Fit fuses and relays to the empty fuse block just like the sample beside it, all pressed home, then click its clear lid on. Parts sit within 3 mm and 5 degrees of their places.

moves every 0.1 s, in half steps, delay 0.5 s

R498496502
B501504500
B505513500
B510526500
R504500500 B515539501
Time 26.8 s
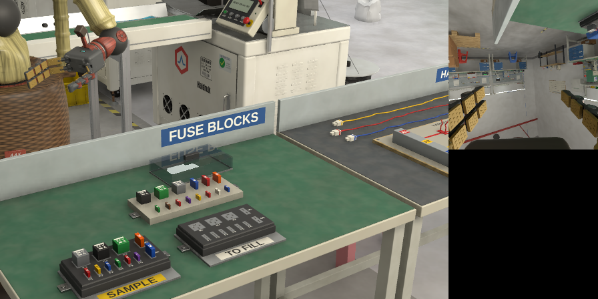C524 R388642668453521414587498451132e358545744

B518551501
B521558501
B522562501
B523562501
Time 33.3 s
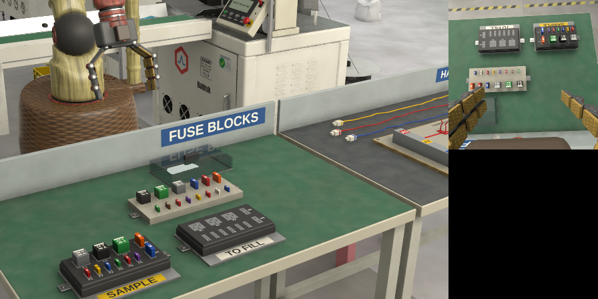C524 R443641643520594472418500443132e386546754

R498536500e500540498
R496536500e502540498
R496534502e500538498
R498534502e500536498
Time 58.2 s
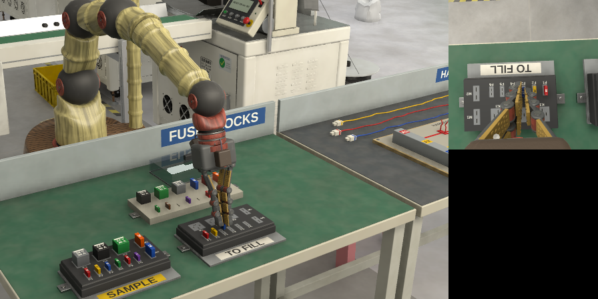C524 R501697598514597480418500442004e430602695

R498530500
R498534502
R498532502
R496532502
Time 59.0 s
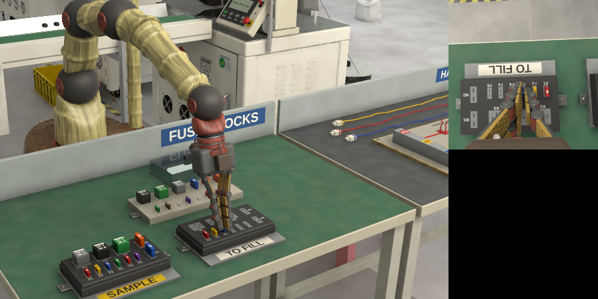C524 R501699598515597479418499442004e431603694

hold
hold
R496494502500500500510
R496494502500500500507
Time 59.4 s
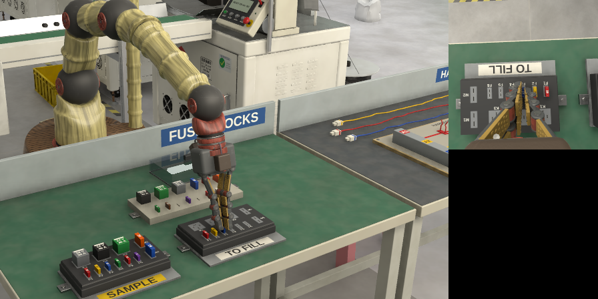C524 R502699598514597480418499442004e431603694

hold
hold
hold
hold
R498490502
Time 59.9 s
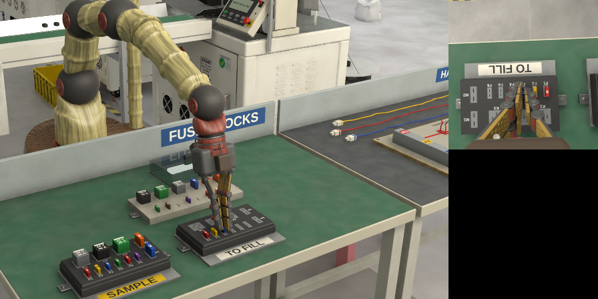C524 R502699598514597480418499442005e431602694

R498476502
R487464509500500500504
R468464523
R444472539
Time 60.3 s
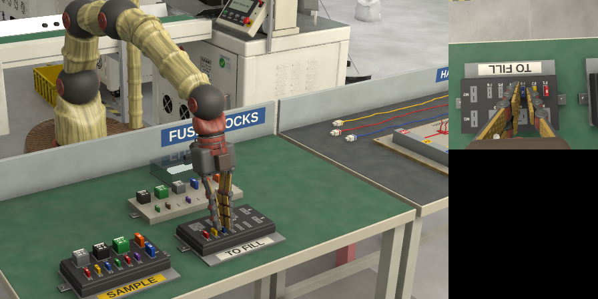C524 R501699598514597480418499442013e431602694

R427482552
R417490559
R414496561
R414500561502500500500
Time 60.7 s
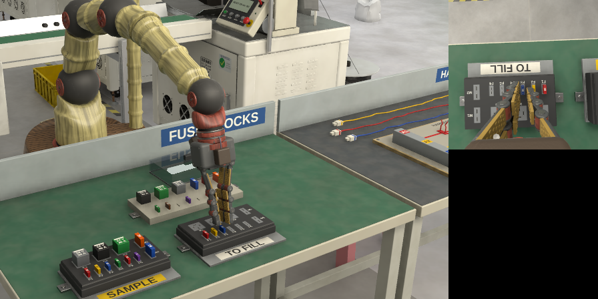C524 R499694600514597480418499442013e428599697

R414502561
R414508561
R414512561
R427524552
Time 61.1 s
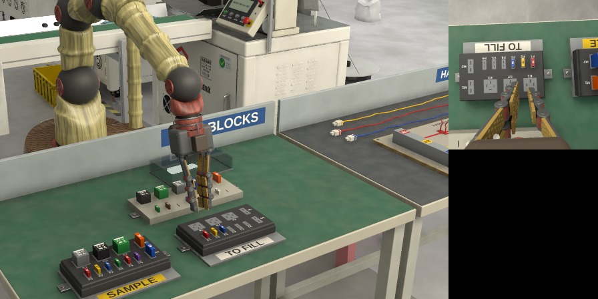C524 R484692611514597479418499442017e417590709

R451536534
R475542516
R490536505
R496522502
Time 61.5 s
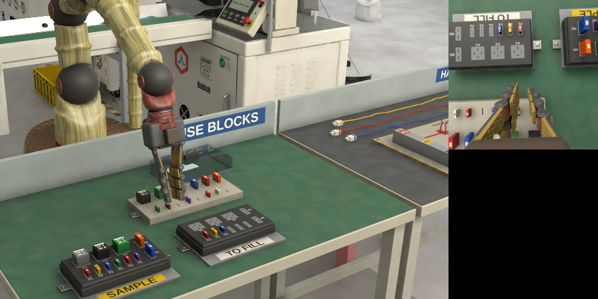C524 R467694623514597480419500442017e406585721

hold
hold
hold
hold
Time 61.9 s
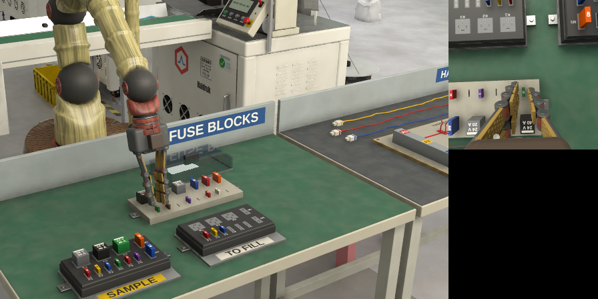C524 R461702628514597480418500442017e404585723

hold
hold
R498496502500500500483
hold
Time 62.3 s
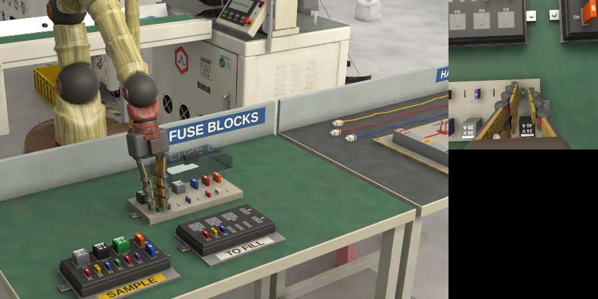C524 R461703628514597480418500442017e404585723

hold
hold
hold
hold
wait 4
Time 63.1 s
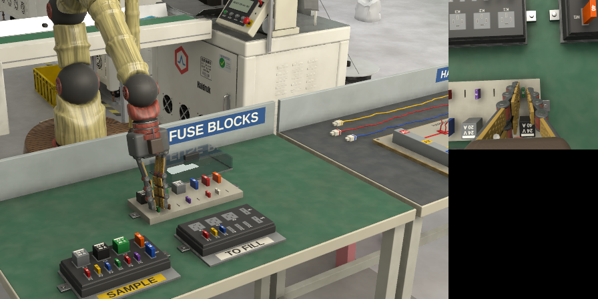C524 R461703628514597480418500442006e404585723

hold
hold
hold
hold
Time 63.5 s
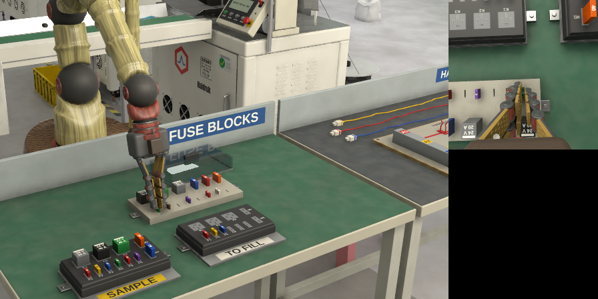C524 R461703628514597480418500442004e404585723

R498484500
R500470500
R508450495
R523444488
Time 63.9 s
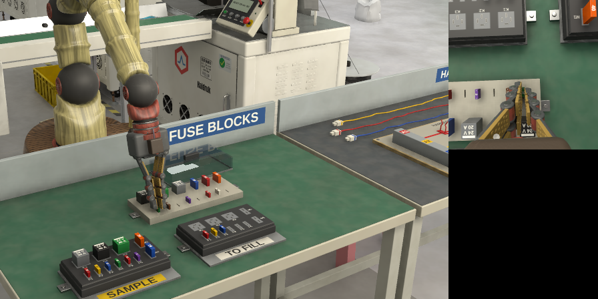C524 R461703628514597480418500442004e404585723

R553450470
R578464456
R591480448
R593488446
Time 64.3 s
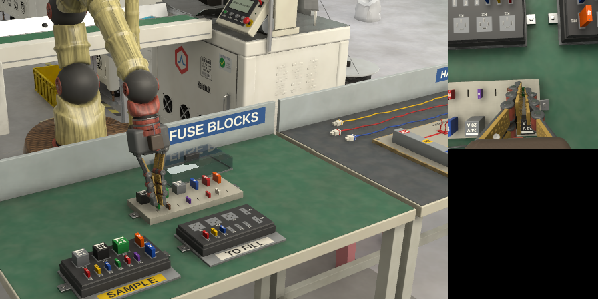C524 R461698628514597480418500442004e404584724

R593492448
R593492448
R593498448
R589504449
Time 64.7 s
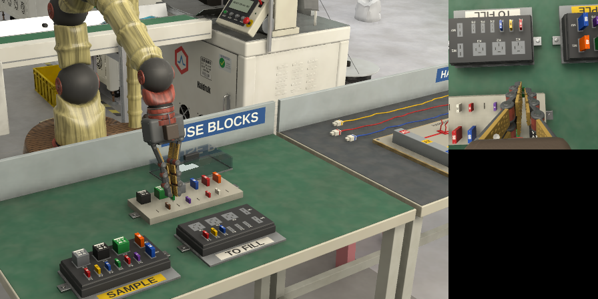C524 R475691620513597481418499442004e412585716

R572516458
R551524470
R523524486
R504514496
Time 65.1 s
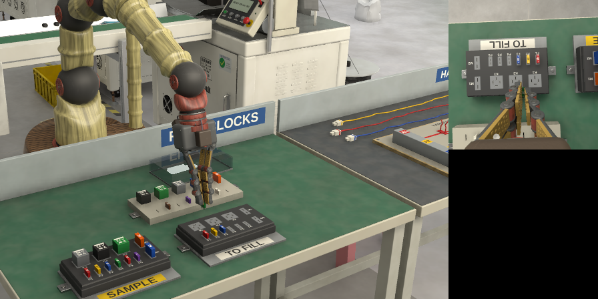C524 R495690609513597481418500442004e424592703

R496506502
hold
hold
hold
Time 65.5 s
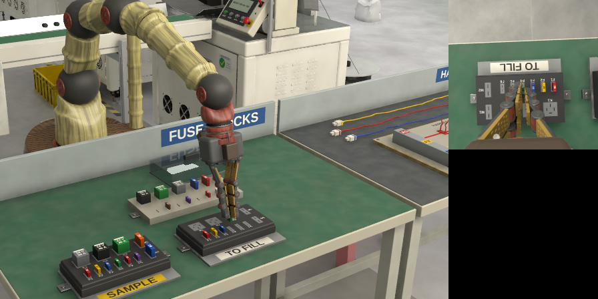C524 R506695602513597481418500442004e433600696

hold
hold
R496502502
R496508502
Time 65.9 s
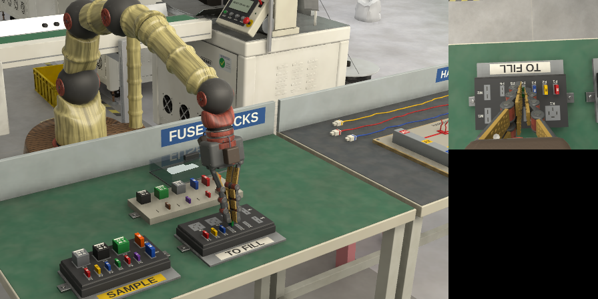C524 R506697602514597480418500442004e433600696

R496512500
R498514500
R498520500
R498526500
R498528502
